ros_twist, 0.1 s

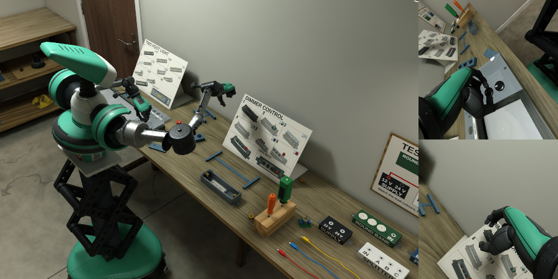R 597 -281 1161, 35 -3 -94, 88 35 32, 45, tips 15 17 125, 24 76 126, 6 77 125, -10 40 66, -21 39 59. L 348 106 945, 7 3 -100, -5 100 2, 10, tips 17 -29 107, 18 -64 109, 6 -45 62, -10 -43 56, -22 -42 51. Base. Camera -596 -1443 2232, 53 57 -62, 74 -67 2

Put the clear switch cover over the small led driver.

right_twist: {linear: {x: 0.000, y: 0.000, z: 0.000}, angular: {x: 0.00, y: 0.00, z: 0.00}}
right_gripper: {position: 0.045}
right_thumb: {thumb_x: 0.000, thumb_y: 0.000, thumb_z: 0.000}
right_index: {index_x: 0.000, index_y: 0.000, index_z: 0.000}
right_middle: {middle_x: 0.000, middle_y: 0.000, middle_z: 0.000}
right_ring: {ring_x: 0.000, ring_y: 0.000, ring_z: 0.000}
right_little: {little_x: 0.000, little_y: 0.000, little_z: 0.000}
left_twist: {linear: {x: 0.001, y: -0.014, z: 0.000}, angular: {x: 0.00, y: 0.00, z: -0.09}}
left_gripper: {position: 0.000}
left_thumb: {thumb_x: 0.000, thumb_y: 0.000, thumb_z: 0.000}
left_index: {index_x: 0.000, index_y: 0.000, index_z: 0.000}
left_middle: {middle_x: 0.000, middle_y: 0.000, middle_z: 0.000}
left_ring: {ring_x: 0.000, ring_y: 0.000, ring_z: 0.000}
left_little: {little_x: 0.000, little_y: 0.000, little_z: 0.000}
cmd_vel: {linear: {x: 0.000, y: 0.000}, angular: {z: 0.00}}
